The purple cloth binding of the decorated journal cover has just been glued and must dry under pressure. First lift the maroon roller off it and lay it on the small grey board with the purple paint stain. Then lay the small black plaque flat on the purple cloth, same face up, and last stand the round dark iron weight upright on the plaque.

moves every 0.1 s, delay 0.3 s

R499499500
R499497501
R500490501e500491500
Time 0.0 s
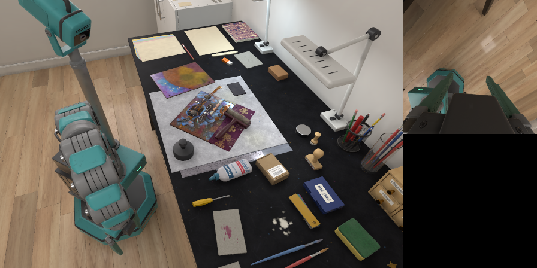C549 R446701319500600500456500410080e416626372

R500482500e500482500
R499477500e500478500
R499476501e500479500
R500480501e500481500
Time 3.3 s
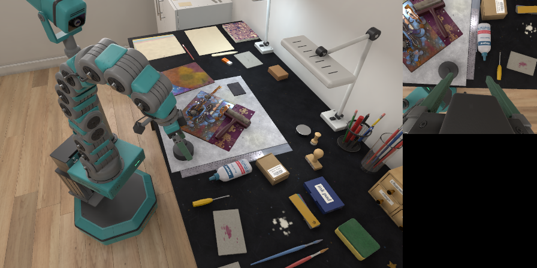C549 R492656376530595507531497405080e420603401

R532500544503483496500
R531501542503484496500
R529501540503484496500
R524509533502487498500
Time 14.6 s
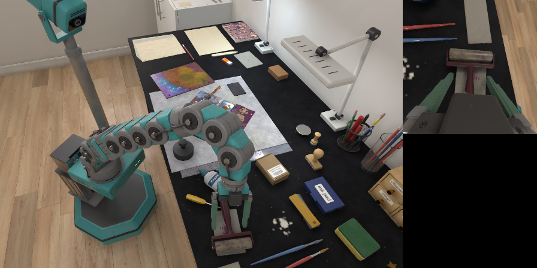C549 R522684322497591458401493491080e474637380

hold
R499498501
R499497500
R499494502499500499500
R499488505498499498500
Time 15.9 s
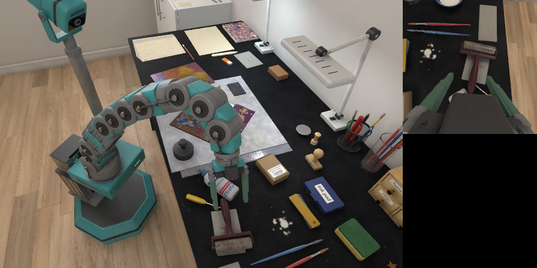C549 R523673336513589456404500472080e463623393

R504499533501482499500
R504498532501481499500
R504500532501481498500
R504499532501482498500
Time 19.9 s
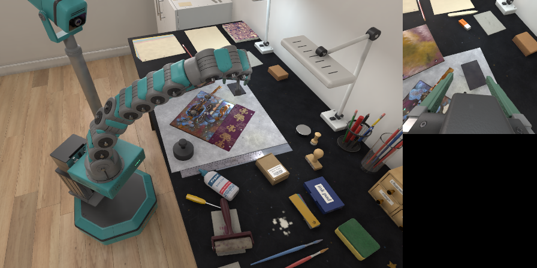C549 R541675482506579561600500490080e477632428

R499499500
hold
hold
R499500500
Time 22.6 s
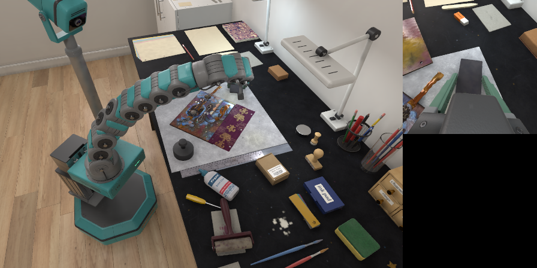C549 R544685489505579562600500491059e481635432

R494492454501509501500
R494498450500510501500
R494498450500509501500
R494499450500509502500
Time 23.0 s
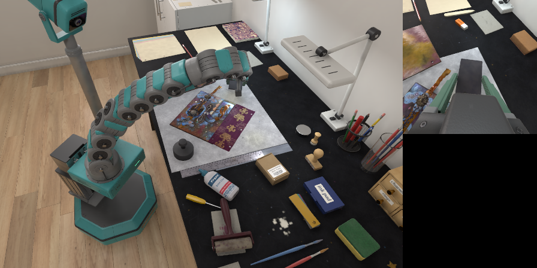C549 R541675479509578562599500485059e476630426

R495499450499510502500
R494498450500510501500
R494499451500510501500
R495500451500510502500
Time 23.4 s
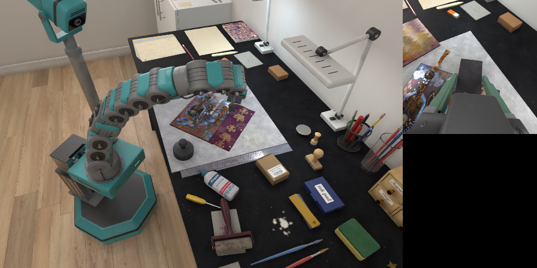C549 R539675457517578561595503470059e467626411

R495502455500509501500
R495507463500507501500
R496510476500504501500
R497512489499502500500
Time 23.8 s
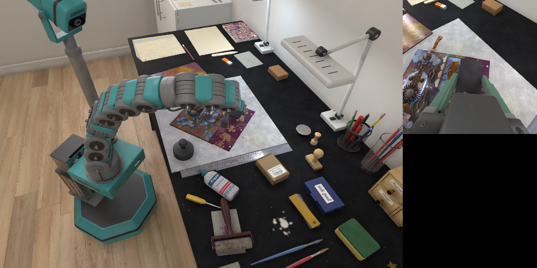C549 R537675435524578558589505456059e459624399

R498509497
hold
R500499499500500500500
hold
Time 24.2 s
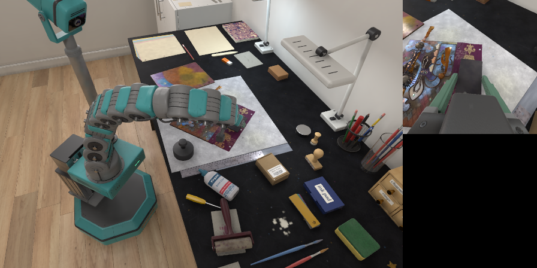C549 R536680424528578556586506449059e456625392

hold
R499502499
R499505499500499500500
R499505499
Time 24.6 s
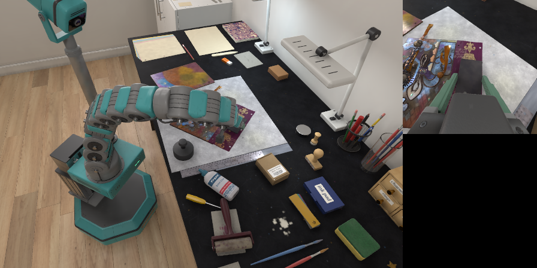C549 R536681424528578556586506449059e456625392

R499505499500499499500
R499504499500499499500
R499504499500499500500
hold
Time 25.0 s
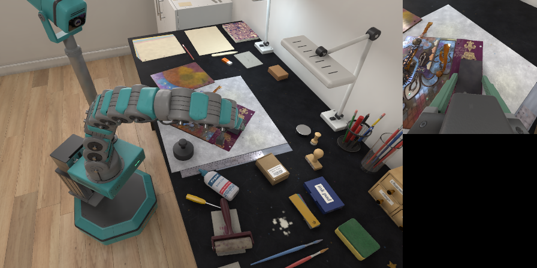C549 R536683424527578556586506450059e456626392

hold
hold
hold
R499499500500500500511
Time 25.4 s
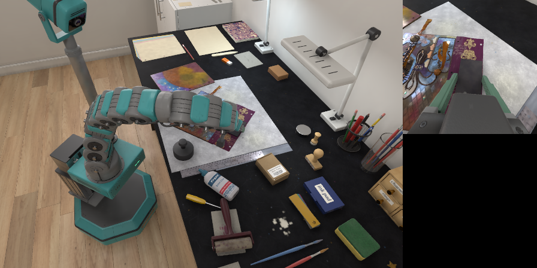C549 R536685423527578556587505451059e457627391

hold
hold
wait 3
R498498499
R497493499
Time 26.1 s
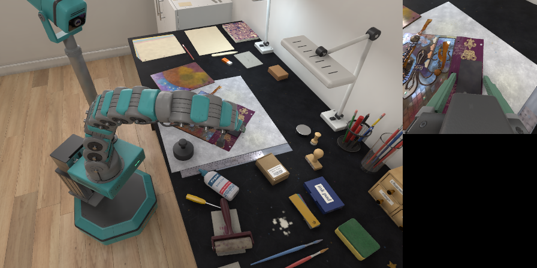C549 R536685423527578556587505451070e457627391

R495486500
R491473500
R486462499500501500500
R480459497499505501500
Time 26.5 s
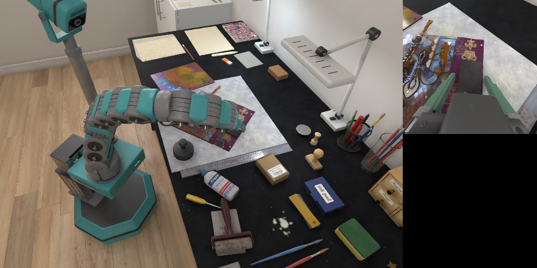C549 R535683423527578556587506451070e456626391

R476463494499509502500
R476475490499513502500
R478489487499517503500
R479497486498518504500
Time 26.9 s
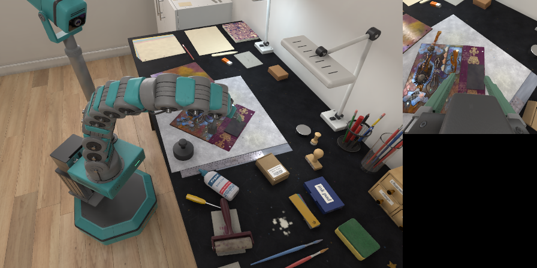C549 R528667422529579553584505446070e450620393

R479499485498517504500
R480500485498518503500
R479500485498518503500
R479498485498518503500
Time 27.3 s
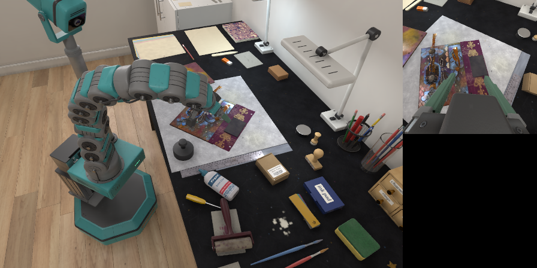C549 R519663417538582543567507426070e434612395

R479500485498517504500
R479499486497517503500
R479499485498518503500
R478500485498518504500
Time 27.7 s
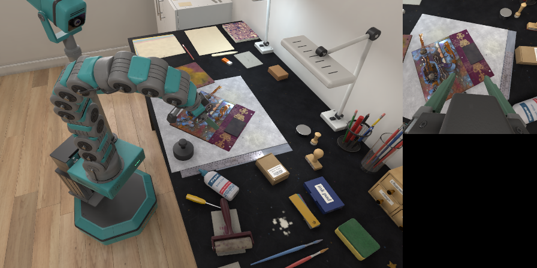C549 R510663410545585529544508410070e420607399

R478499485498518504500
R478499486498518504500
R478500486498518504500
R478501485498518503500
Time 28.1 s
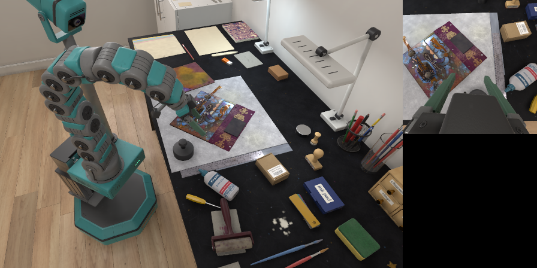C549 R501663404547588513517506402070e410604408

R478500485498517503500
R480500487498516504500
R483500488498514503500
R488500491499510502500
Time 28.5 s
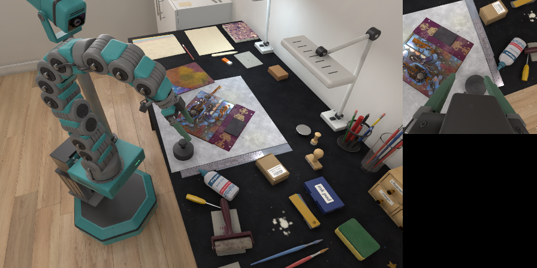C549 R491663398544590498489503401070e403603417

R492499495499506502500
hold
R499499499
hold
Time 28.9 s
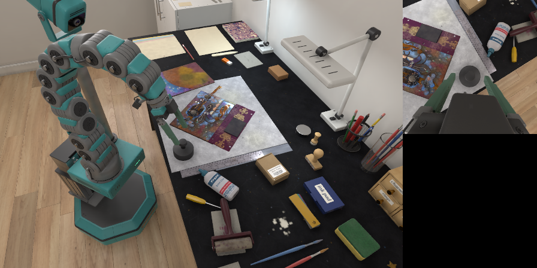C549 R485664393539591488470500404070e401603425

R500499499
hold
hold
hold
R500500498
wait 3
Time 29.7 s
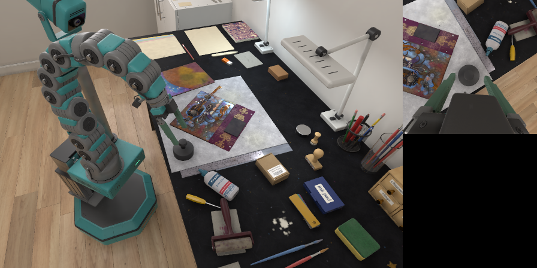C549 R484663393539591487470500405070e402603426

R500504500500500500482
R501509499
R503516499
R504522500
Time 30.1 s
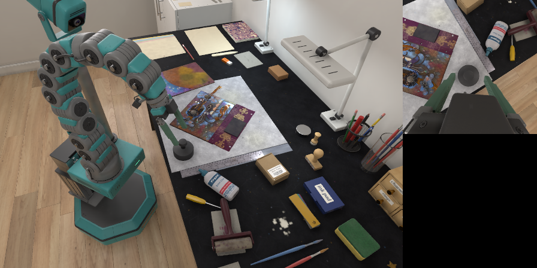C549 R485664393539591487470500405070e402603426

R503521500
R502516499
R500511499
R499507499
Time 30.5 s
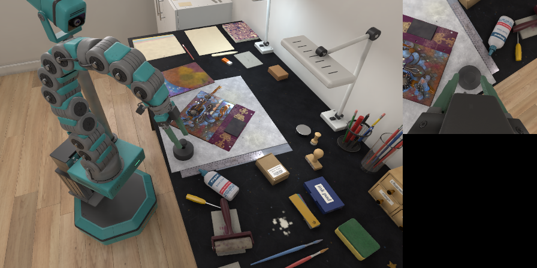C549 R486672393538592487470500405052e403605426

R499503499
hold
R500500499
hold
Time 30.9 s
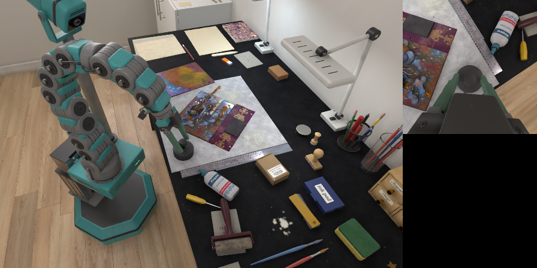C549 R487676393538591487470500405052e404606426

R499500499500500499460
R499499499500500499460
R499499500500500500460
hold
R500500499500500500460
R500500499500500500467
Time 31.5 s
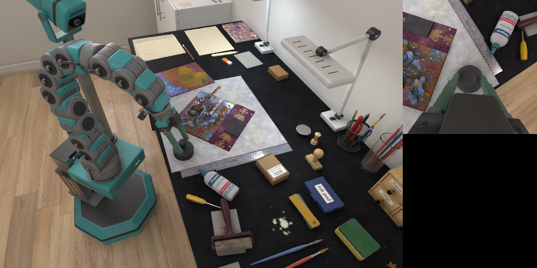C549 R487677393539591487470500405051e404606425

hold
hold
R500499499
R500495499
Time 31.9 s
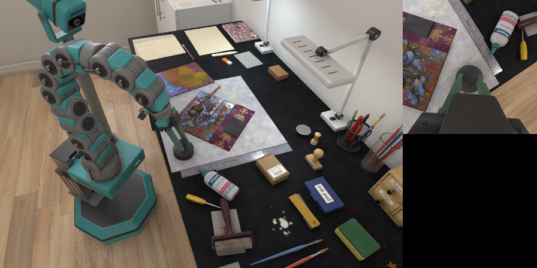C549 R487677393539591487470500405031e404606426

R501490500
R505481502500499499500
R510476506500498499500
R521478513500496499500
R531487519500494499500
R536494522500494499500
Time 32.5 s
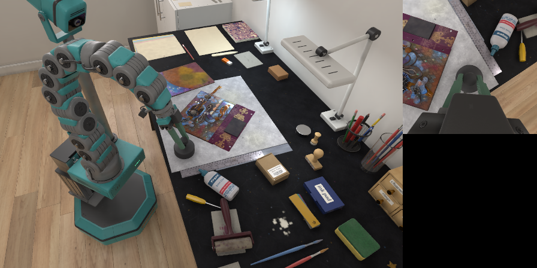C549 R488673393538591488470500405031e405605425

R537496523500494499500
R537498523500493499500
R537497523500493499500
R536497523500493499500
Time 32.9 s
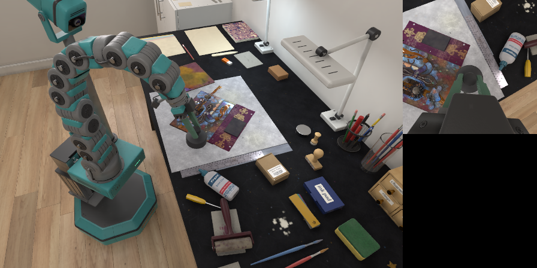C549 R501668401539592490477500403031e415605426

R538496523500493498500
R536496522500494498500
R535496521500494499500
R529498519501495499500
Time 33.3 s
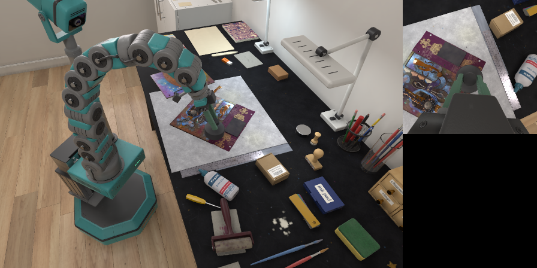C549 R518668412539592494488499401031e430607427

R524499515501496498500
R514499509500497498500
R507500504
R502499501
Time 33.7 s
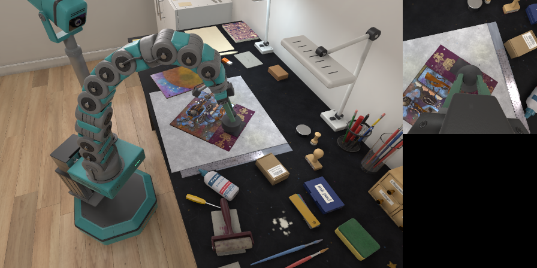C549 R534669422539592498496500400031e445611428

hold
hold
hold
hold
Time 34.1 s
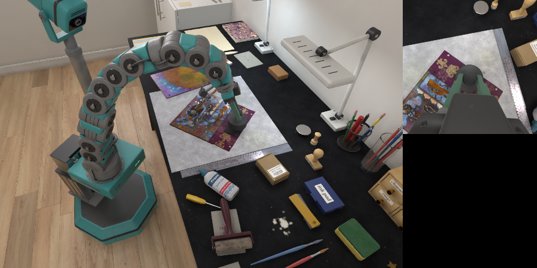C549 R538670424541591499499500400031e449613428

R498495499
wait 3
R498500500
R497504500
R497505500
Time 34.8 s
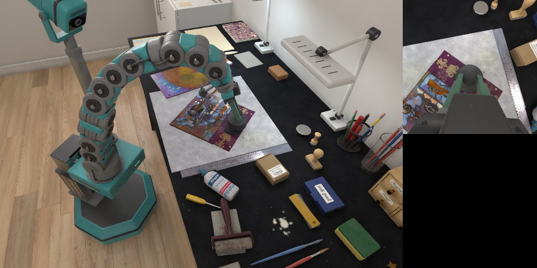C549 R538670424541591499499500400031e449613428

R497504499
R497504499
R498502500
R498499500
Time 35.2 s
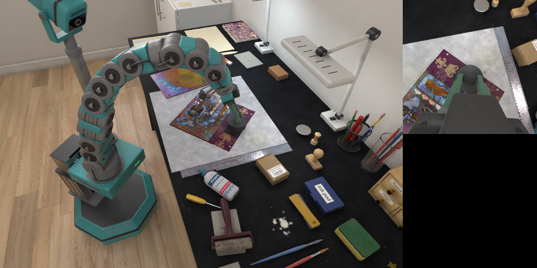C549 R538673424541591499499500400031e448613429

hold
hold
hold
R499496500
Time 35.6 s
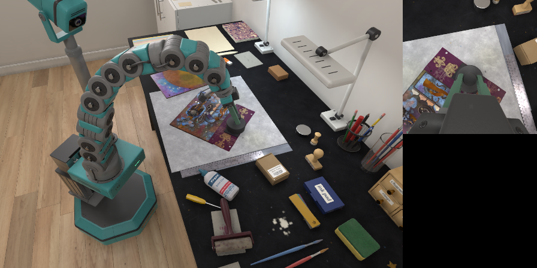C549 R538675424541591499499500400031e448614429

hold
R499498500
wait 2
R498496500
hold
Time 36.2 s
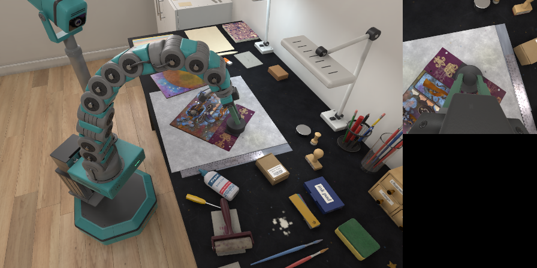C549 R538675424541591499499500400031e448614429

hold
R499496499
R499499499500500500540
R499499499500500499540
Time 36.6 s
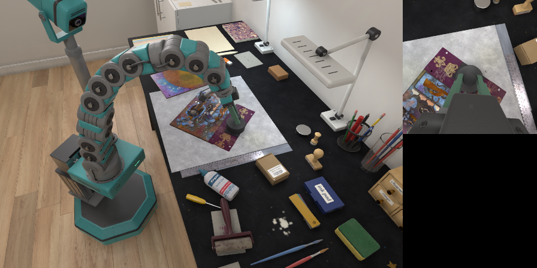C549 R538675424541591499499500400031e448614429

R499499500500500499540
R499499500500500500540
R499500500500500501537
hold
R499499499
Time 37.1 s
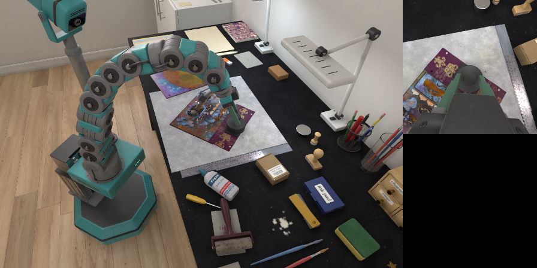C549 R538675424541591500499500400047e448614429

hold
hold
R498496500
R495491500
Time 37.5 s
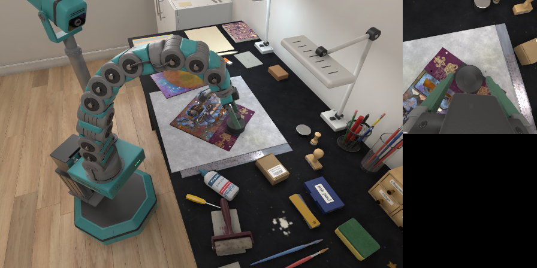C549 R538675424541591499499500400080e448614429

R490482498
R485471496500501500500
R482475483500505500500
R483487465500510499500
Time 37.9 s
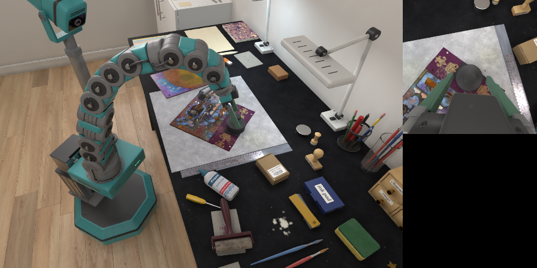C549 R536673424541591499499500400080e448613429

R485497453500513499500
R486503450500515500500
R487506449499515500500
R487507449499515499500
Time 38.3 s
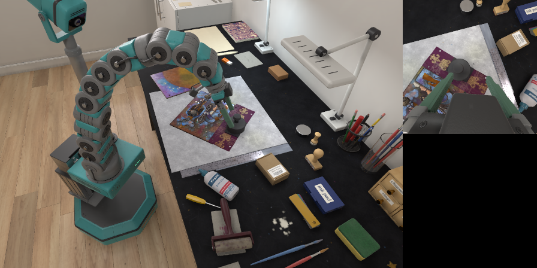C549 R530665414542591495489500401080e441609426

R486507449499515499500
R487507449499515500500
R487507450499515500500
R487507451499515499500
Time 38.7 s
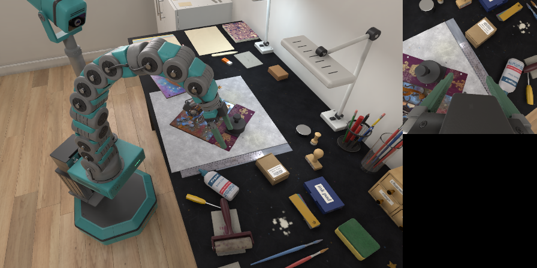C549 R524668391540590486466500406080e438609419

R488506456499513499500
R490505464500511500500
R493503475500508500500
R495501484499505500500
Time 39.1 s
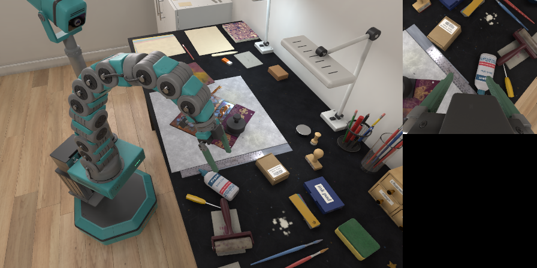C549 R519671369537590477446500416080e438610412

R497500492
hold
hold
R500502498
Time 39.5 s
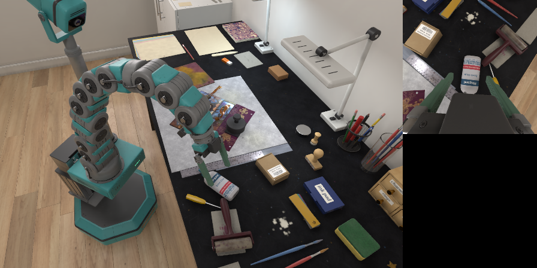C549 R517673359534590473438500422080e439611407

R502507497
R504515495
R506520495500500499500
R504519497
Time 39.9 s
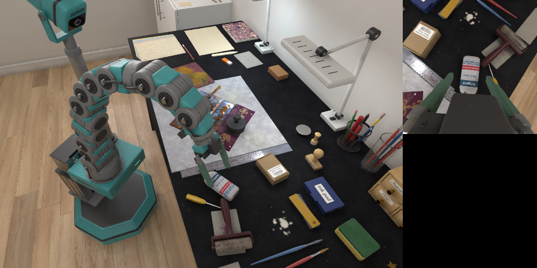C549 R517674358534590472438500422080e439611406

R500515499
R499510499
R499506499
R499503500
